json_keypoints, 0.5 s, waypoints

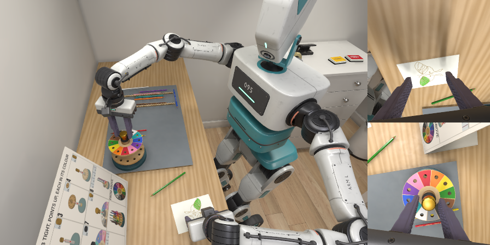R 612 -117 1003, 0 0 -100, 85 -53 0, 44. L 448 256 892, -6 -50 -87, 99 -12 0, 76. Base. Camera 622 487 1640, -29 -64 -71, -92 39 2
{"right": {"points": [611.6, -116.8, 1123.0, 585.0, -100.1, 1002.9, 638.8, -134.0, 1003.2]}, "left": {"points": [455.3, 315.3, 996.1, 496.1, 249.8, 892.4, 400.6, 261.5, 892.1]}, "base": [0.0, 0.0, 0.000]}

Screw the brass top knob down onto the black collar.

{"right": {"points": [610.7, -116.5, 1123.1, 582.2, -129.1, 1003.0, 640.5, -103.7, 1003.3]}, "left": {"points": [455.5, 314.6, 996.3, 496.0, 249.8, 892.1, 400.5, 261.6, 892.0]}}
